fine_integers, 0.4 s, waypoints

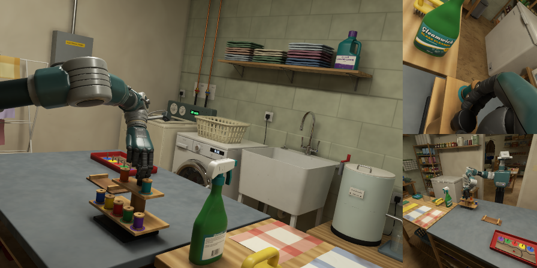R 559 -297 162, 0 0 -100, -36 -93 1, 26, tips 16 26 124, 24 67 125, 7 67 125, -11 43 56, -22 42 51. Base. Camera -59 -1075 454, 73 67 -15, 68 -72 15
55869,-29669,16226,30828,-5782,-38,2628,1557,2595,12428,2366,6748,12538,651,6699,12520,-1053,4323,5570,-2206,4170,5081,0,0,0

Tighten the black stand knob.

55847,-29763,16344,30927,-5280,-19,2405,1561,2498,12427,2289,6748,12539,732,6701,12520,-1029,4270,5574,-2164,4166,5078,-3,-26,-6
